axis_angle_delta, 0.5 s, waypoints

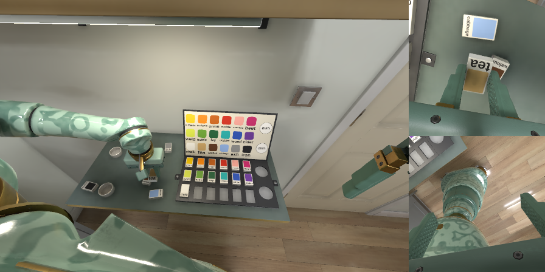R 294 -186 346, 0 0 -100, 0 -100 0, 110. L 299 321 69, 0 0 -100, -44 90 0, 29. Base. Head 24 46. Camera 112 33 565, 63 28 -72, 41 -91 0

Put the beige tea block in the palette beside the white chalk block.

right position: 0.0 0.0 -0.1; rotation: 1.00 0.08 0.02 0.1
left position: 2.3 -13.4 -0.1; rotation: -0.11 0.00 -0.99 5.1; gripper: 0.1
base: 0.0 0.0 -0.1
head: -0.1 0.0
